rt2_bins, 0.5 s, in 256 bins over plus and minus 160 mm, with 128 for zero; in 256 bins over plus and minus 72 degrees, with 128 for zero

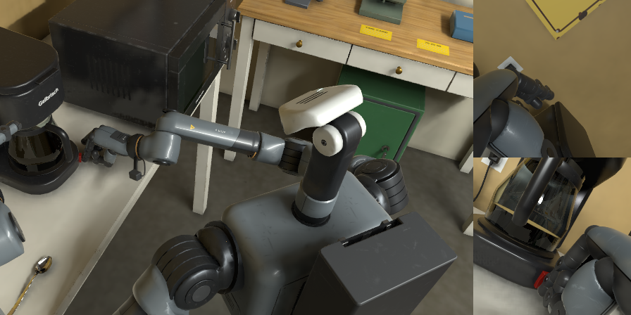R 569 282 17, 36 52 -78, 64 47 61, 0, tips 24 43 81, 23 46 123, 6 44 75, -13 40 67. L 340 472 370, 86 -51 0, -50 -86 4, 96, tips 17 13 122, 29 -106 124, 6 -107 125, -18 -107 121. Camera -300 401 877, 59 -39 -70, -45 -89 11

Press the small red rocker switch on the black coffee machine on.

0 122 102 139 129 129 127 255 128 128 128 128 129 128 128 128 128 128 128 128 128 128 128 128 128 128 0 128 128 128 128 128 128 128 128 128 128 128 128
